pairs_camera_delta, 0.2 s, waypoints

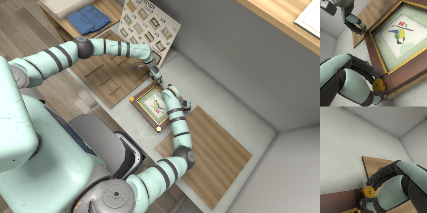R 131 10 883, -9 35 93, 99 13 4, 22, tips 13 21 105, 20 56 105, 6 56 106. L -28 -159 931, -9 35 93, -81 -58 14, 22, tips 12 -22 105, 21 -56 106, 5 -56 105. Base. Camera 871, 8 -35 -93

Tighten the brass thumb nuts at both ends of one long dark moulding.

R: position x=-1 y=+1 z=-1 rotation rx=+1.8 ry=-7.6 rz=-20.1 grip=+5 thumb thumb_x=+0 thumb_y=-3 thumb_z=-1 index index_x=+0 index_y=+3 index_z=+0 middle middle_x=+0 middle_y=+3 middle_z=-1 | L: position x=+0 y=+0 z=+1 rotation rx=+1.6 ry=-6.9 rz=-18.2 grip=+5 thumb thumb_x=+0 thumb_y=+3 thumb_z=+0 index index_x=+0 index_y=-2 index_z=+0 middle middle_x=+0 middle_y=-2 middle_z=+0 | base forward=+0 left=+0 turn_left=+0.0
